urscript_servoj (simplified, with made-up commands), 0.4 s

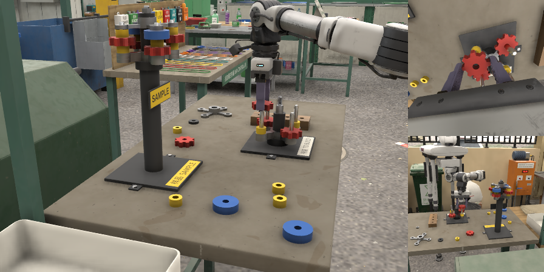R joints -34 99 83 91 81 97 140, 773 -110 980, 0 0 -100, -29 -96 0, 55. Torso joints 615. Base. Camera 903 983 1265, 2 -94 -33, -100 -2 0
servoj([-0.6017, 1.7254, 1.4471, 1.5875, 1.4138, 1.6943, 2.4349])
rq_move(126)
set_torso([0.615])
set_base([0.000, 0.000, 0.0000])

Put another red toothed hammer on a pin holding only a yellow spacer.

servoj([-0.6065, 1.6763, 1.4965, 1.6102, 1.4629, 1.6446, 2.4286])
rq_move(154)
set_base([0.000, 0.000, -0.0001])
